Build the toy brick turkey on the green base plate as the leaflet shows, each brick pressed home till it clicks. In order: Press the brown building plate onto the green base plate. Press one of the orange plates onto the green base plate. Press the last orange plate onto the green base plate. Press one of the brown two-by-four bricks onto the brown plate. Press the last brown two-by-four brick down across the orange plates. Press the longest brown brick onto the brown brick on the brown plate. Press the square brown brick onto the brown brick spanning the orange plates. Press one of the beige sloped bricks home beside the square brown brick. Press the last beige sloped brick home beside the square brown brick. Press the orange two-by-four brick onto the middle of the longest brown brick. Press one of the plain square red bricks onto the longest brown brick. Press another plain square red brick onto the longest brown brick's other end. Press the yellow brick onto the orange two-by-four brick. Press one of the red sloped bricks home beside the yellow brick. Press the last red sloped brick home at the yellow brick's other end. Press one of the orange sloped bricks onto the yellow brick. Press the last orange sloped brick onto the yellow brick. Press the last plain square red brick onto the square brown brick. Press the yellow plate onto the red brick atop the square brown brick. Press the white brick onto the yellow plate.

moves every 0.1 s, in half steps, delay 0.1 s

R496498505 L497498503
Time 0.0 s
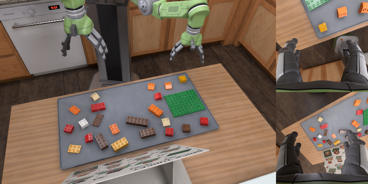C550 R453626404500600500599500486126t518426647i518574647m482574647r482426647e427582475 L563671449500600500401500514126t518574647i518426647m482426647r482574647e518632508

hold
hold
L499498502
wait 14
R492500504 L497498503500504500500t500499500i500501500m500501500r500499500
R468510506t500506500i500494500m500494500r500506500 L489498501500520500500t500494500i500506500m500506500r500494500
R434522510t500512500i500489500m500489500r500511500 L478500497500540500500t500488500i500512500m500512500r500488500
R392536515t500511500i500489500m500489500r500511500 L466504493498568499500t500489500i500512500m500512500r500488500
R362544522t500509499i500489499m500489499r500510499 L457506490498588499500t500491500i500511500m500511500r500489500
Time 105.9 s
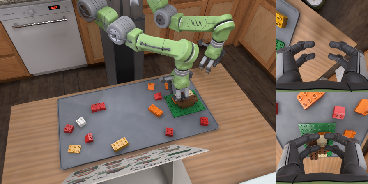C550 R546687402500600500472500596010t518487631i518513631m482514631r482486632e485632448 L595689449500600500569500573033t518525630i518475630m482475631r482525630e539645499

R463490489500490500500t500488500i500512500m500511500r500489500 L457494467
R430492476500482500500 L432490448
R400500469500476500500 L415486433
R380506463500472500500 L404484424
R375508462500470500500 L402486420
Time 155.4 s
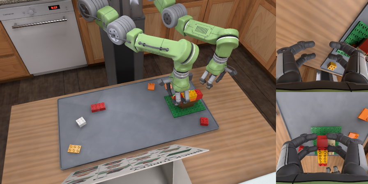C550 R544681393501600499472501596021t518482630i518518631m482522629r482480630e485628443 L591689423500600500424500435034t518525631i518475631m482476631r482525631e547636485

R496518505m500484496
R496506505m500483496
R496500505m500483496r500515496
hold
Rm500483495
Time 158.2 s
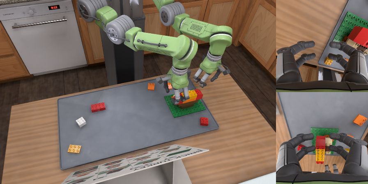C550 R540677393500600500462500592036t518474631i518525631m482525631r482474630e482628444 L581685421500600500416500445034t518525631i518475631m482476631r482525631e543635488

R379530516502412501500t500502499i500495499m500496499r500505499 L379508490500540500500
R381542514502412501500t500499501i500504502m500504502r500497502 L383514498500538503500
R391546515500416503500i500503501m500503501 L395526513500534503500
R402544513500424503500t500499501 L410536522500528503500
R424534510500442503500 L435536523499520502500
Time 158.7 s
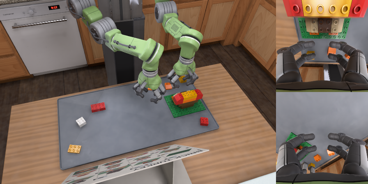C550 R512684397501600500410501544032t518476630i518523631m482524630r482476630e463636455 L552688420501600500403501476034t518525631i518475631m482476631r482525631e537636495

R448522508502462501500 L457526517499514502500
R474510505500480500500 L477514510
R490504503
hold
hold
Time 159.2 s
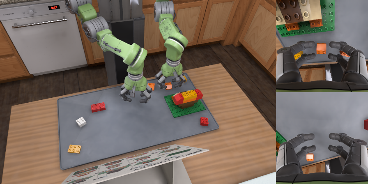C550 R500689398501600500401501514034t518475631i518525631m482525630r482475631e455638460 L541694423500600500401500487034t518525631i518475631m482476631r482525631e536639500

hold
hold
L500512503
L502524501
L502524501
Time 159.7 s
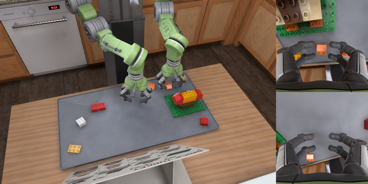C550 R500689398500600500401500514034t518475631i518525631m482525630r482475631e455638460 L542695423500600500401500487034t518525631i518475631m482476631r482525631e536639500

L500514500
hold
hold
hold
L498500503t500495500i500505500m500505500r500495500
L498502503
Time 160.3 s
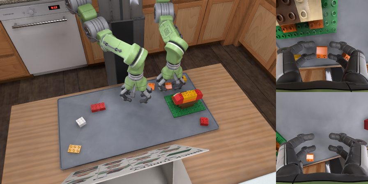C550 R500689398500600500401500514034t518475631i518525631m482525630r482475631e455638460 L542698423500600500401500487034t518525631i518475631m482476631r482525631e536640500

Lt500495500i500505500m500505500r500495500
Lt500500499i500502499m500502499r500498499
Lt500500499i500504498m500505498r500496498
Lt500499499i500505498m500506498r500494498
Lm500506498
hold
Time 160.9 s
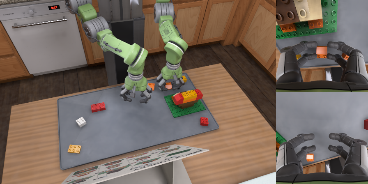C550 R500689398500600500401500514034t518475631i518525631m482525630r482475631e455638460 L542698423500600500401500487021t518520630i518482629m482479630r482521630e536640500

L499494502t500498499m500507497r500494497
L500484500i500502499m500508497r500493497
L501464498500496500500t500498499m500509496r500492496
L504446498500490500500t500501502i500496502m500502500r500498500
L515432487500468500500
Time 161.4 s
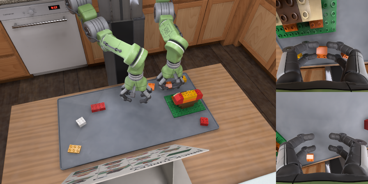C550 R500689398500600500401500514034t518475631i518525631m482525630r482475631e455638460 L542695423500600500401500486015t518517628i518486628m482479631r482521630e536639499

L529424475500442500500m500503500
L539426462500420500500r500497500e511486443
Re501492498 L544436458500408500500m500503499e506498462
L547450455500404500500m500503499
L550458455503404500500m500504499r500496499
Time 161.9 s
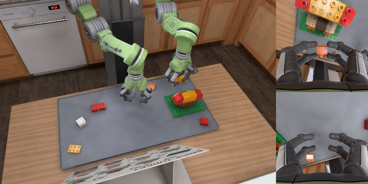C550 R500689398500600500401500514034t518475631i518525631m482525630r482475631e455638460 L549678416500600499422499437021t518519631i518481630m482480631r482520632e538635490

L548474456503404500500r500496498e523486437
L546484457500404500500m500504498e521486446
L543492460498410499500e520486455
L540496465498418499500m500505497r500495497e519490459
L529500475498438499500e517498468
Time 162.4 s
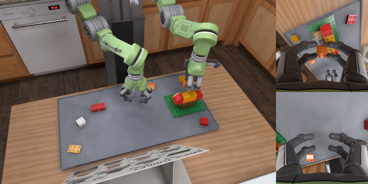C550 R500689398500600500401500514034t518475631i518525631m482525630r482475631e455637460 L562671404499600500495500400021t518519631i518481630m482480632r482520632e543631475

L519500482498458499500e510502477
L509498492498480499500m500506497r500494497
hold
hold
L498500503m500507497r500493497
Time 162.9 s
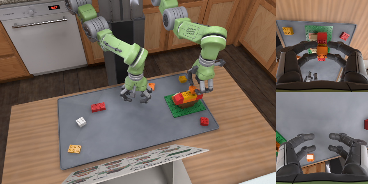C550 R500689398500600500401500514034t518475631i518525631m482525630r482475631e455638460 L567672400500600500528500404021t518519631i518481630m482480631r482521631e545631471

L498500503500500500500
Lr500493496
Lr500492496
L499504502m500508496
L497512500
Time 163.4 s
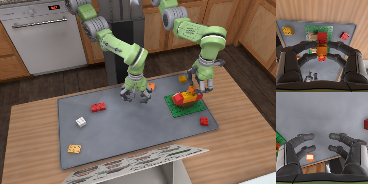C550 R500689398500600500401500514034t518475631i518525631m482525630r482475631e455638460 L567672400500600500528500404021t518519631i518481630m482479631r482520631e545631471

L496516502
L498512503m500509496r500491496
L499508502
L499504502
L499504502501500498500m500510496r500491496
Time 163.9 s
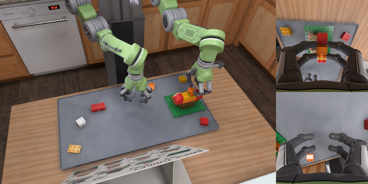C550 R500689398500600500401500514034t518475631i518525631m482525630r482475631e455638460 L566675400500600500528500404021t518519631i518481630m482479631r482520631e545633471

Lr500490496
hold
L500510503m500511496
L500520503
L498526503m500511495r500489495
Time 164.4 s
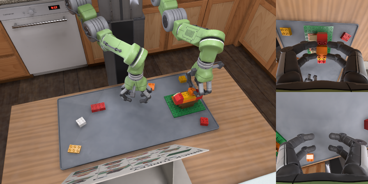C550 R500689398500600500401500514034t518475631i518525631m482525630r482475631e455638460 L566675400500600500528500404021t518519631i518481630m482479631r482520631e545633471

L499528504
R500500500 L499528504m500512496
Lm500513497r500488497
L498516503m500513498r500487498
L498502503m500514499r500487499
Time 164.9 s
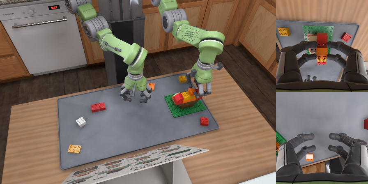C550 R500689399500600500401500514034t518475631i518525631m482525630r482475631e455638460 L567677400500600499528499404021t518519631i518481630m482479628r482521628e545634471

L498498503
L498502503501500498500m500514498r500486498
L498504503
Lr500487496
Lt500501500m500514495r500487495
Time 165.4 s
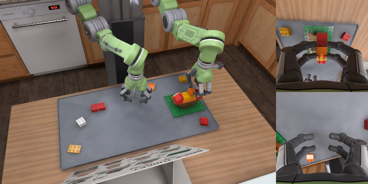C550 R500689398500600500401500514034t518475631i518525631m482525630r482475631e455638460 L567676400500600499528499404021t518519631i518481630m482480632r482520632e545634471

Lt500506500i500494500m500508495r500493495
L498504503t500512501i500488501m500501496r500500496
Lt500510500i500489500m500499496r500502496
L499502502m500496497r500503497
Lm500495499r500504499
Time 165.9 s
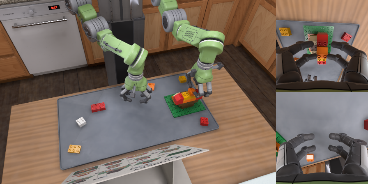C550 R500689398500600500401500514034t518475631i518525631m482525630r482475631e455638460 L566676400500600500528500404042t518530631i518471631m482479629r482522629e545634471

Lm500492501r500507501
Lm500493502r500507502
Lr500505502
hold
hold
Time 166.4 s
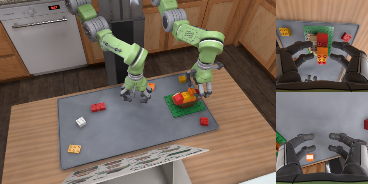C550 R500689398500600500401500514034t518475631i518525631m482525630r482475631e455638460 L566676400500600500528500404045t518531631i518469630m482471630r482530630e545634471

R511502519 L499486502t500499500i500503500m500503501r500497500
R527506541 L500472503500498500500t500497500i500505500m500504501r500495500
R544510564 L512470501500486500500t500495500m500504500
R554512577 L527478498500472500500t500497499i500502499m500502499r500498499
R559512581 L550488491500450500500t500493498i500508497m500508497r500492497e523488477
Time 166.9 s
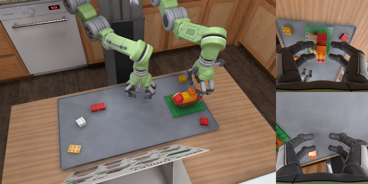C550 R507691407500600500401500514034t518475631i518525631m482525630r482475631e456639463 L568672400500600500534500406037t518527631i518474630m482474631r482526630e545631471

R556512575e506506512 L570496488500430500500t500501500i500501500m500501500r500500501e532492472
R543510558e506500509 L581508486500420500500t500498500i500506499m500506499r500494499e539502469
R528506539 L582516485498418499500t500501501i500498502m500497502r500503502
R514502521 L581528486498418499500
L575540487500422497500
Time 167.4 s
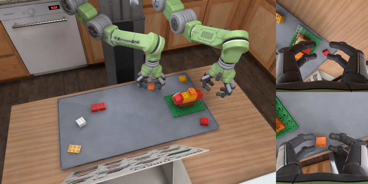C550 R518693422500600500401500514034t518475631i518525631m482525630r482475631e457641469 L587674396499600500583501445031t518524630i518478630m482478630r482522630e554631464

L560556491498436499500
L545564494498452499500i500499500
L526556499498472499500
L510538500498486499500
L502520501
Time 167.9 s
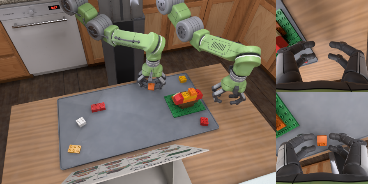C550 R519693422500600500401500514034t518475631i518525631m482525630r482475631e457641469 L600688394499600501599501486033t518525630i518475631m482475631r482525631e561637459

hold
hold
hold
hold
R497514500
R498526499
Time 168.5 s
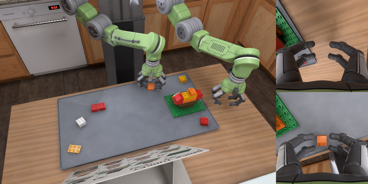C550 R519693422500600500401500514034t518475631i518525631m482525630r482475631e457641469 L600689394499600500599501487033t518525630i518475631m482475631r482525631e561638459

R497524500
R499512502500500500500
R499504502
hold
hold
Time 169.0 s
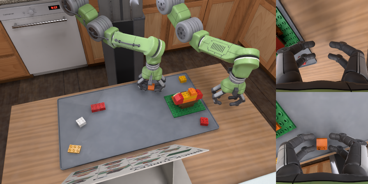C550 R519698422500600500401500514034t518475631i518525631m482525630r482475631e458642469 L600689394499600500599501487033t518525630i518475631m482475631r482525631e561638459

R497500500t500505500i500497500m500497500r500503500
R497502500t500506500i500495500m500495500r500505500
Ri500495500r500505500
R499500502t500500499i500498499m500498499r500502499
Rt500501499i500496498m500496498r500505498
Rt500501499
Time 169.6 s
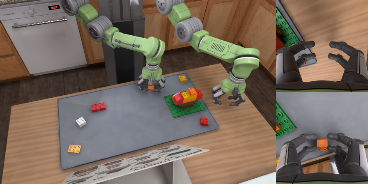C550 R519698422500600500401500514024t518480631i518520630m482521630r482479631e458643468 L600689394499600500599501487033t518525630i518475631m482475631r482525631e561638459

Rt500503499i500496498m500495498
Ri500497499m500494498r500505498
R498492503t500502499i500497499m500493497r500506497
R499482502t500502499i500497499m500492497r500507497
R500466500t500502499i500497499r500508497
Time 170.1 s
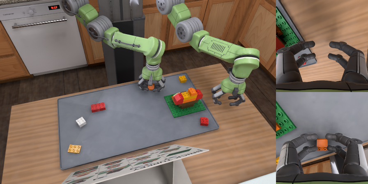C550 R519698422500600500401500514017t518483629i518516628m482521630r482479630e458642469 L600689394499600500599501487033t518525630i518475631m482475631r482525631e561638459

R504450495500506500500t500498502i500504503m500498501r500502501
R519434482500524500500
R538426466500542500500m500497500
R556424453500558500500r500503500
R567430443500570500500m500497499r500503499
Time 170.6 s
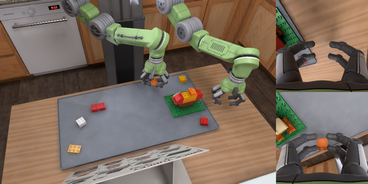C550 R523685418500600500404500529020t518482630i518518631m482521631r482480632e463637464 L600689394499600500599501487033t518525630i518475631m482475631r482525631e561638459

R574438436500580500500m500497499
R575448434500582500500m500496499r500504498
R574458436498580499500
R568470441498574499500m500496498
R551482456497558498500m500495498r500504497
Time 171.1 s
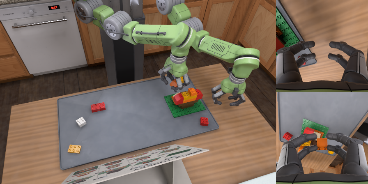C550 R542670402499600501444499583021t518481631i518519631m482520632r482480632e483625448 L600689394499600500599501487033t518525630i518475631m482475631r482525631e561639459

R533492470497540498500r500505497
R514498488497520498500
Rm500495497
R496500502m500494497r500506497
hold
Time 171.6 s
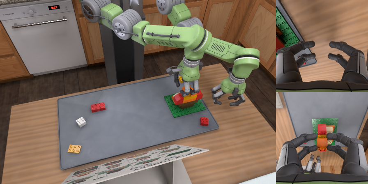C550 R550668395499600500472500596021t518481631i518519631m482520632r482480631e491620442 L600689394499600500599501487033t518525630i518475631m482475631r482525631e561639459

hold
R500516503500500500500m500493497r500507497
R500530503m500493496
R501530506
R499520504500500500500
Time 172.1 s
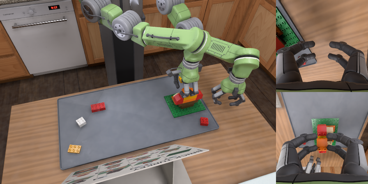C550 R551672395499600500472500596021t518481631i518519631m482520631r482480631e491622442 L600689394499600500599501487033t518525630i518475631m482475631r482525631e561639459

R499512504m500492496r500508496
R498508503
R499504502
Rm500491496r500509496
hold
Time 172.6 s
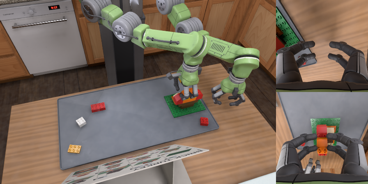C550 R551675395499600500472500596021t518481631i518519631m482521631r482479631e491623442 L600689394499600500599501487033t518525630i518475631m482475631r482525631e561639459

hold
Rm500490496
R496506502r500510496
R496514502
R496524502m500489496
R496528502r500511496
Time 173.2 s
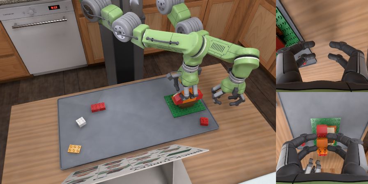C550 R551676395500600500472500596021t518481631i518519631m482521630r482480630e491624442 L600689394499600500599501487033t518525630i518475631m482475631r482525631e561639459

R496528502
Rm500488497
R496520502m500487498r500511498
R496508502
R495500504m500486498r500512499
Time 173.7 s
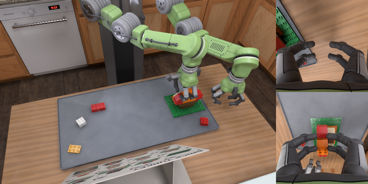C550 R551677395501600500472501596021t518481631i518519631m482522629r482480629e491624442 L600689394499600500599501487033t518525630i518475631m482475631r482525631e561638459

Rm500486498
Rm500486497
Rm500485496
Rm500485495r500512496
Rt500495500i500505500m500490495r500508496
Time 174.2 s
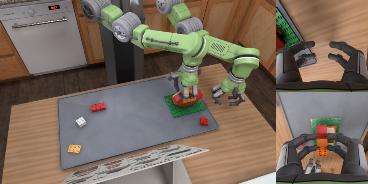C550 R551676395500600500472500596021t518481631i518519631m482521632r482480632e491624442 L600689394499600500599501487033t518525630i518475631m482475631r482525631e561639459

R496506502t500490501i500510500m500497496r500501496
Rt500489500i500511500m500500496r500498496
Rm500502497r500496497
Rm500504499r500495499
Rt500499500m500505500r500493501
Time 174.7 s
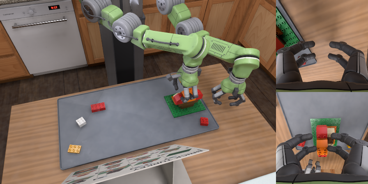C550 R551677395499600500472500596044t518470631i518529631m482522628r482477628e491624442 L600689394499600500599501487033t518525630i518475631m482475631r482525631e561639459

Rm500507501r500494502
Rm500506502r500495502
Rm500505502
hold
hold
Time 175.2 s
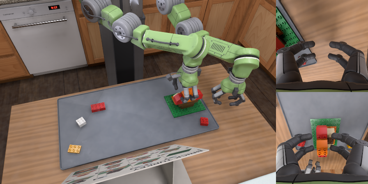C550 R551677395499600500472500596045t518469631i518530631m482530630r482470630e491624442 L600689394499600500599501487033t518525630i518475631m482475631r482525631e561639459

R499484502t500503500i500495500m500495500r500504500 L493478500
R494472501m500495500r500505500 L485456493
R478472493500502500500t500505500 L458448476
R454486485500504500500t500505498i500495497m500496498r500505498 L429458458
R422502468500508500500t500501500i500499500m500499500r500501500 L403482443
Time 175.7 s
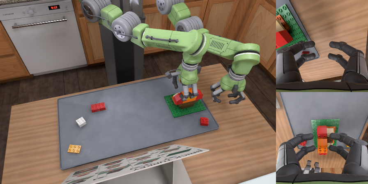C550 R549673394499600500473500596036t518473631i518526631m482526630r482474630e490623442 L595682390499600500599501487033t518525631i518475631m482475631r482525631e560636458

R396516455500510500500t500500499i500496499m500496499r500503499 L398508439
R381522449500512500500t500503499i500492498m500491498r500508498 L420542454
R381522449500512500500t500501501i500501501m500501501r500499501 L452562474
R382522450500510503500t500500501 L480562493
R381522452500510503500 L496544499
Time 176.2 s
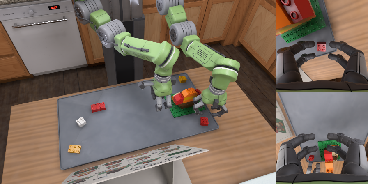C550 R522677382500600500482500598029t518476630i518521630m482521630r482479629e475630441 L576690379500600501599500487033t518525631i518475631m482475631r482525631e553637451

R381522452499512502500 L502522504
R379522450500512500500i500501500 L499506504498500499500
R381522449500512500500
R381522449500510500500
R381524449499510502500
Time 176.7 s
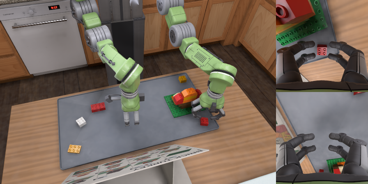C550 R492683369500600500492500600034t518475631i518525631m482525631r482475631e461635438 L576694379500600500599500487033t518525631i518475631m482475631r482525631e552639452

R382522450499512502500
R382522450499512502500
R381522452499512502500 L500498503
R381520452499512502500
R382520450500510500500
